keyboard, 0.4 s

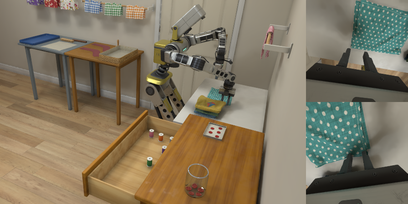R 579 869 1696, 0 100 0, 90 0 -43, 30. L 561 763 1948, 0 100 -1, -42 0 -91, 39. Base. Camera 1644, 2 46 89, 100 -5 0

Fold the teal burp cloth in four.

R> d5 r37 e6 z3
